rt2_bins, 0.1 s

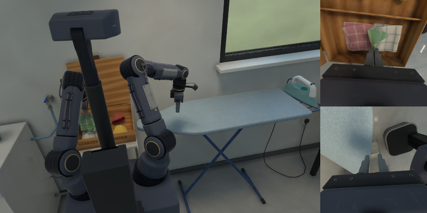R 375 -364 1042, 0 9 -100, -97 24 2, 22. L 560 165 980, 0 0 -100, -100 2 0, 2. Base. Camera -679 -96 1745, 84 -13 -53, -20 -98 -7

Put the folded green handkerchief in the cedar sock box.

0 128 128 128 128 128 128 205 131 128 124 128 129 128 255 128 128 128
